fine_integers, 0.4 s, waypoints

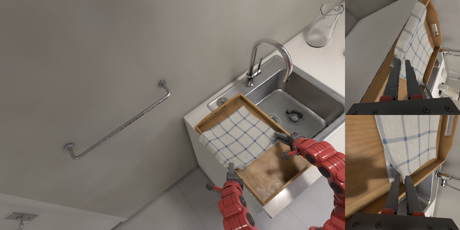R 502 -489 957, 68 -12 -72, 70 -20 69, 12. L 516 -220 989, 54 -50 -68, 50 -45 74, 12. Camera 339 -16 1924, 51 -14 -85, -56 -81 -20
50229,-48886,95673,19674,15294,6697,1180,51608,-22010,98898,21493,9489,4123,1215

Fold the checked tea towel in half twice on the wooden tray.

48153,-48600,98362,19658,15285,6679,1180,49956,-20564,101397,21507,9487,4118,1215
